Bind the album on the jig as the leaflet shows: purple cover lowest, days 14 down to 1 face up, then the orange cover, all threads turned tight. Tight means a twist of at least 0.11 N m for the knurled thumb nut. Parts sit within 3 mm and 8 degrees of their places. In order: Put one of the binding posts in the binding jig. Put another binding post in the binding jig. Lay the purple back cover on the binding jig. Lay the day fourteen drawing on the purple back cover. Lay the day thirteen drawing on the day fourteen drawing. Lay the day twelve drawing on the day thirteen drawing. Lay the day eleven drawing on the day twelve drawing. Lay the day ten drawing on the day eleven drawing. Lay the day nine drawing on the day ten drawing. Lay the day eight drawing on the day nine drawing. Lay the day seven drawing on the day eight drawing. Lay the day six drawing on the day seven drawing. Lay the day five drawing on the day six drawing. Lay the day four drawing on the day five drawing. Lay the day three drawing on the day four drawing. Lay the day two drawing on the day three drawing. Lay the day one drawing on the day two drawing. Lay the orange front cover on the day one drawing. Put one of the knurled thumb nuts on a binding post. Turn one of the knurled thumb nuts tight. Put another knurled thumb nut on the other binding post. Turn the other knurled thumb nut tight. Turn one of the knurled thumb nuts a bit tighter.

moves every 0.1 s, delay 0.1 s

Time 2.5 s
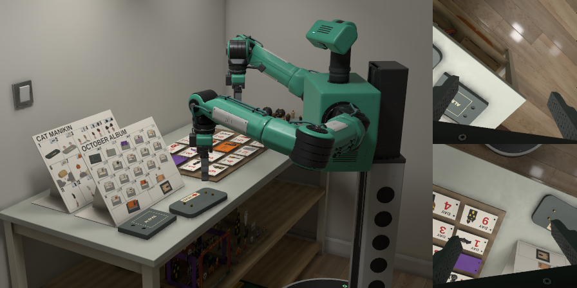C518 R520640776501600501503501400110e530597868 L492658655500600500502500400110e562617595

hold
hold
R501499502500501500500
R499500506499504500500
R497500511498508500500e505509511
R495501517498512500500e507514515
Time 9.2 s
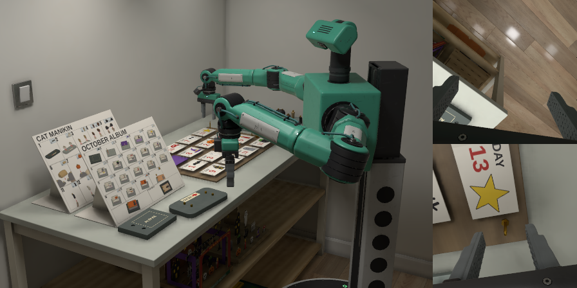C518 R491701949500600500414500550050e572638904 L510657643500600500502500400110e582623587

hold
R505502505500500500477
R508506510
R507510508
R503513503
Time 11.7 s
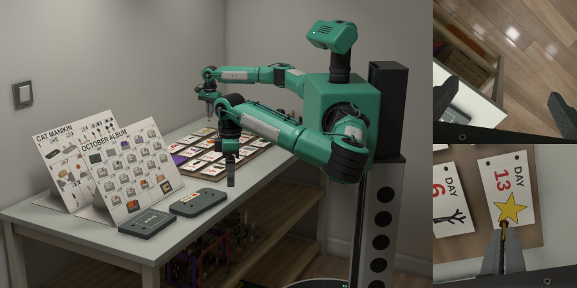C518 R492696932500600501414500552004e582635906 L511657643500600500502500400110e582623587

R497499446499501500500
R497499445499501500500
R496499445499502500500
R496499446
R496499445500501500500
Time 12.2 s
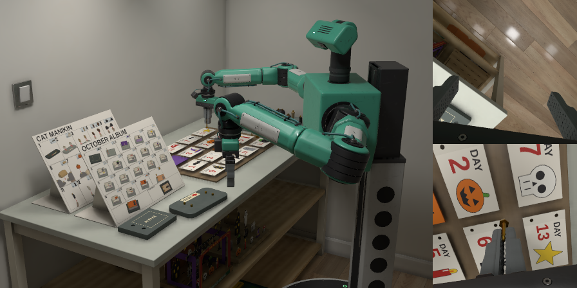C518 R490696903500600500416500554004e583636906 L511657643500600500502500400110e582623587

R496499445500501500500e485501497
R497498446499501500500e483500496
R497498446499501500500e481502495
R497499446e478502494
R497499447500501500500e475504492
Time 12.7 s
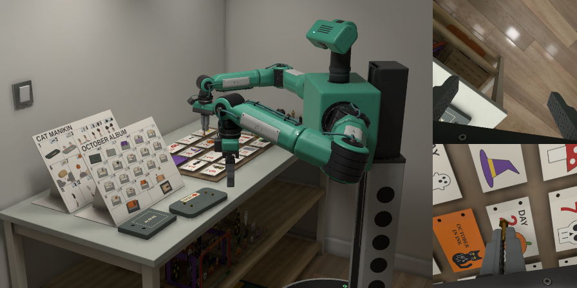C518 R488695873500600500417500556004e574636904 L511658643500600500502500400110e582623587

R497499447500502500500e474506491
R497499446e471506489
R496499446499501500500e467504486
R496498447 L501499500
R497498447499501500500
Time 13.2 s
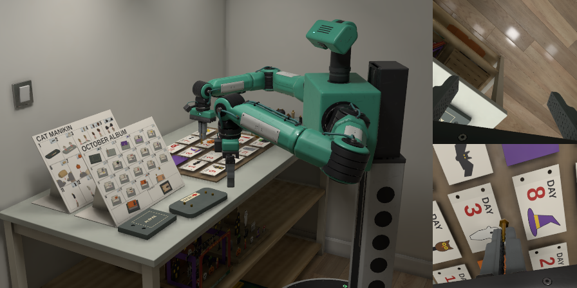C518 R486695846500600500418500558004e562638900 L511658643500600500502500400110e582623587

R497499447500502500500
R497499447
R496498447499501500500
R496498447499502500500e463502471
R495499447500502500500
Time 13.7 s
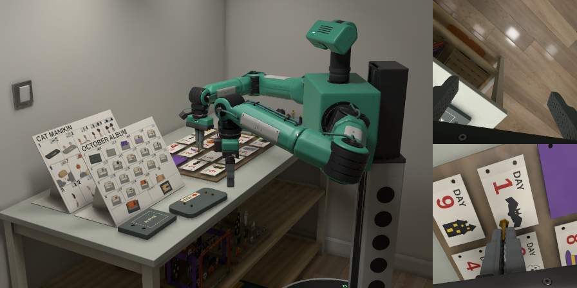C518 R483695813500600500420500560004e539642885 L510658643500600500502500400110e582623587

R494499447500502500500
R492499447
R491498448
R489498449499501500500
R488499449
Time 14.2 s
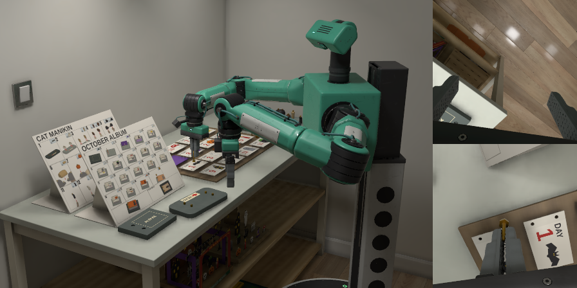C518 R479695787501600500422500562004e523643868 L510658643500600500502500400110e583623587

R486499449500501501500
R485498450500501501500
R484498451
R483498451499501501500
R482499451
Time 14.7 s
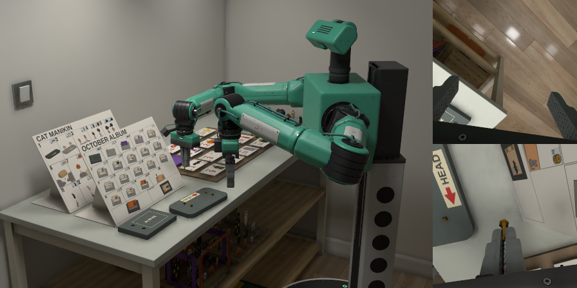C518 R471694758501600500423500564004e510644842 L510658642500600500502500400110e583623587

R482499451500501501500
R482499452
R481498452499501501500
R481498452499502501500
R482498455
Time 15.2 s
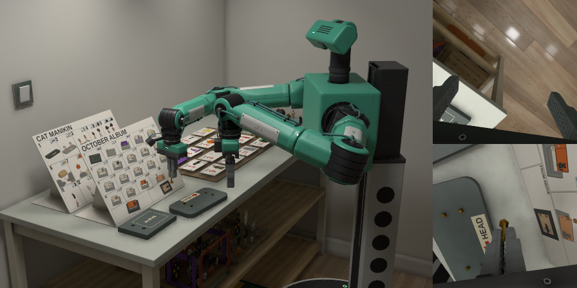C518 R459694727501600500424500566004e503642806 L510658642500600500502500400110e582623587

R486499463
R489499472500501501500
R493499483
R497499492
R499499498
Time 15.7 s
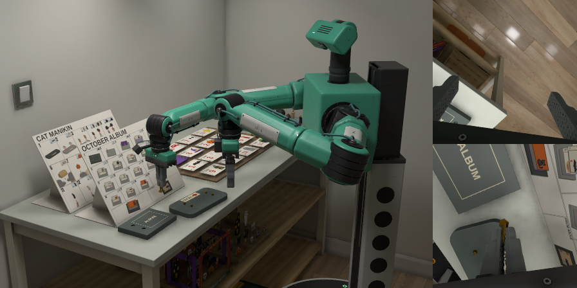C518 R453694710500600501426500567004e505640787 L511658642500600500502500400110e582623587

R500498501
hold
hold
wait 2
R501499502
R501499503
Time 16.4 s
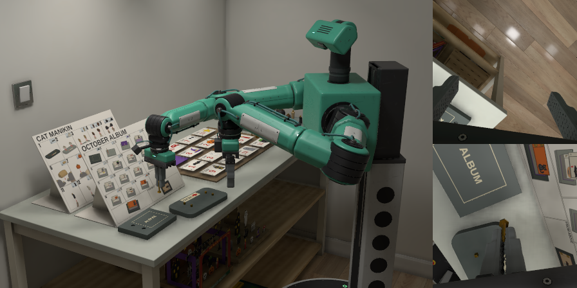C518 R453694710500600500426500567004e505640787 L511658642500600500502500400110e582623587

hold
hold
hold
B502503500
B508513500
B515526500
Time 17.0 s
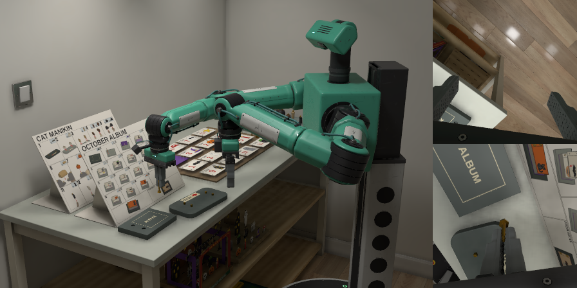C518 R452694710500600500426500567004e505640787 L510657642500600500502500400110e582623586

B522536500
B527543500
B529547500
B527545500
B523538500
